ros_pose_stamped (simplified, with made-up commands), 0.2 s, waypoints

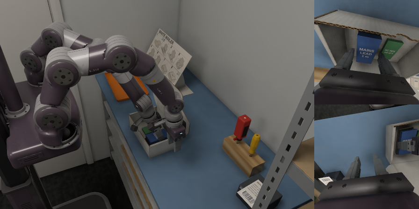R 466 -278 160, 7 -2 -100, -1 100 -2, 39. L 480 -97 59, 33 1 -94, 0 100 1, 70. Base. Camera 67 -899 956, 36 70 -63, 90 -44 1
right_pose: {position: {x: 0.4659, y: -0.2784, z: 0.1602}, orientation: {x: -0.008, y: 0.999, z: -0.009, w: 0.035}}
right_gripper: {position: 0.0387}
left_pose: {position: {x: 0.4802, y: -0.0968, z: 0.0593}, orientation: {x: -0.001, y: 0.986, z: 0.003, w: 0.167}}
left_gripper: {position: 0.0703}
base: {forward: 0.0000, left: 0.0000, turn_left: 0.000}

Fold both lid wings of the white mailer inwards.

right_pose: {position: {x: 0.4653, y: -0.2785, z: 0.1605}, orientation: {x: -0.011, y: 0.999, z: -0.008, w: 0.038}}
left_pose: {position: {x: 0.4676, y: -0.0909, z: 0.1040}, orientation: {x: -0.005, y: 0.998, z: 0.007, w: 0.064}}
left_gripper: {position: 0.0653}
base: {forward: -0.0002, left: -0.0002, turn_left: 0.000}
